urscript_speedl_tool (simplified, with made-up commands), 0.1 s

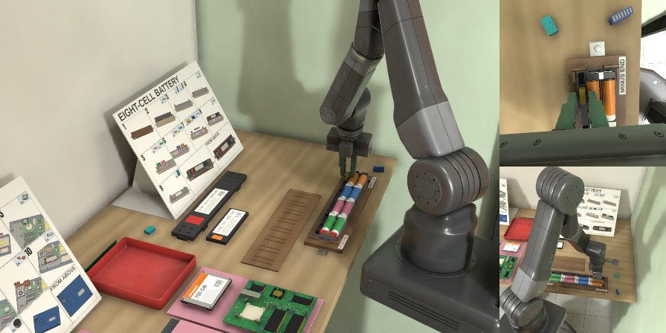R 260 797 1403, 5 99 13, 92 0 -39, 16. Base. Camera 842, 0 49 87, 100 1 0

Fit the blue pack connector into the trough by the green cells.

speedl(in_tool([0.012, 0.003, -0.012, 0.00, 0.00, 0.00]), a=5)
rq_move(202)
set_base([0.000, 0.000, 0.00])
